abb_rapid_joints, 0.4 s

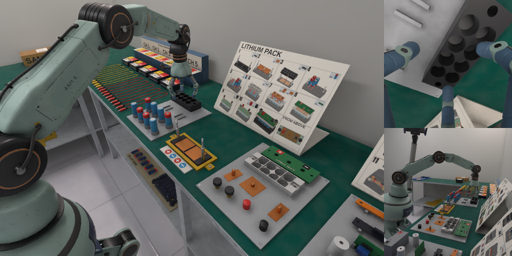R joints -24 45 56 -5 69 26, 576 254 61, 0 -1 -100, 100 -2 0, 80, tips 0 -48 147, 41 24 146, -41 24 146. Torso joints 179. Base. Camera 73 -491 490, 48 67 -57, 79 -62 -5
MoveAbsJ [-23.6,45.4,55.6,-5.1,69.3,26.0], vmax, fine, tool0;
g_MoveTo 79.6;
Set_thumb [0.0,-47.9,146.6];
Set_index [41.2,23.9,146.3];
Set_middle [-41.4,24.0,146.4];
Set_torso [178.5];
Set_base [0.0,0.0,0.0];

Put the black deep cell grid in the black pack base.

MoveAbsJ [-23.9,48.0,54.6,-4.8,67.6,26.1], vmax, fine, tool0;
g_MoveTo 80.1;
Set_thumb [0.0,-47.7,146.6];
Set_index [41.5,24.0,146.3];
Set_middle [-41.7,24.2,146.5];
